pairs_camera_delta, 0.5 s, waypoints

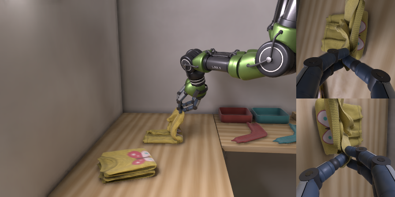R 162 28 1276, -53 84 3, -84 -53 -3, 0, tips 0 -5 145, 12 7 147, -12 7 145. L 153 49 1153, -38 75 54, 91 40 9, 0, tips 0 3 144, 12 -3 147, -12 -9 147. Base. Camera 467, -3 -97 -23

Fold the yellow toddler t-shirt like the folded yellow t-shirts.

R: position x=+26 y=+1 z=-2 rotation rx=+0.0 ry=-0.5 rz=+0.1 thumb thumb_x=+0 thumb_y=+28 thumb_z=-19 index index_x=+0 index_y=-25 index_z=-14 middle middle_x=+0 middle_y=-20 middle_z=-10 | L: position x=+29 y=+1 z=-2 rotation rx=-0.2 ry=+0.6 rz=+0.2 thumb thumb_x=+0 thumb_y=-27 thumb_z=-19 index index_x=+0 index_y=+24 index_z=-14 middle middle_x=+0 middle_y=+25 middle_z=-14 | base forward=-1 left=+0 turn_left=+0.0
